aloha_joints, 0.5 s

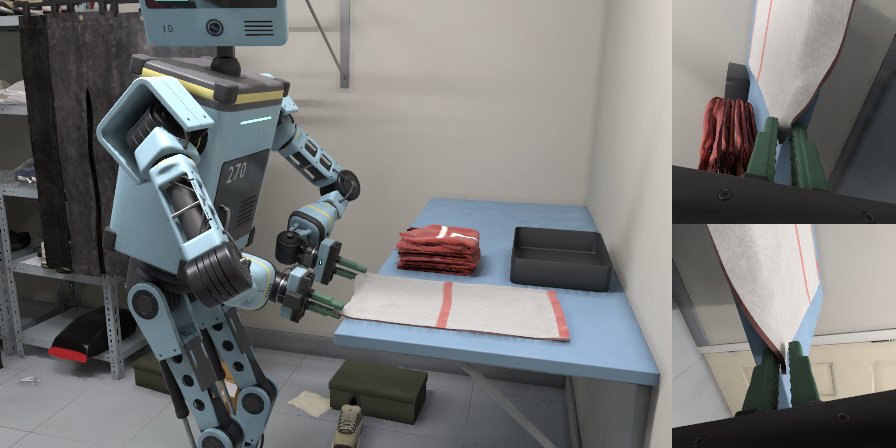R joints 59 31 -115 118 -42 -100 19, 363 -111 835, 96 2 -27, 27 1 96, 11. L joints 56 37 -115 120 -46 -100 20, 348 150 832, 96 2 -26, -26 -1 -96, 13. Torso joints 482. Base. Camera 742 -1347 1361, -29 93 -25, 96 29 0
[0.984, 0.637, -2.010, 2.102, -0.807, -1.744, 0.356, 0.12, 1.032, 0.533, -2.008, 2.055, -0.731, -1.741, 0.325, 0.10, 0.482, 0.000, 0.000, 0.000]

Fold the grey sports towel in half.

[0.973, 0.634, -2.014, 2.091, -0.817, -1.746, 0.363, 0.04, 1.023, 0.529, -2.010, 2.044, -0.738, -1.740, 0.331, 0.00, 0.482, 0.000, 0.000, 0.000]
